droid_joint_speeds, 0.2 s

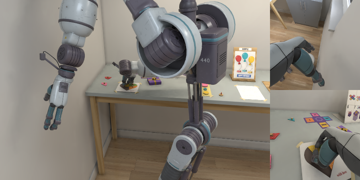R joints 36 38 -51 104 7 -109 141, 630 -289 5, 37 0 -93, -5 -100 -2, 0, tips 25 46 133, 27 76 135, 9 56 80. L joints 146 -7 142 142 147 8 170, 365 513 272, 58 18 -80, 75 -51 42, 119, tips 21 14 152, 30 -130 154, 6 -130 154. Torso joints 569. Base. Camera -440 938 788, 56 -69 -45, -79 -62 -2

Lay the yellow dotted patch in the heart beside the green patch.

[0.00, 0.00, 0.00, 0.00, 0.00, 0.00, 0.00, 0.97, 0.000, -0.013, 0.000, 0.000, 0.013, 0.001, 0.000, 0.000, 0.000, 0.00, 0.00, 0.00, 0.00, 0.00, 0.00, 0.00, 0.00, 0.000, 0.000, 0.000, 0.000, 0.000, 0.000, 0.000, 0.000, 0.000, 0.000, 0.000, 0.000, 0.00]
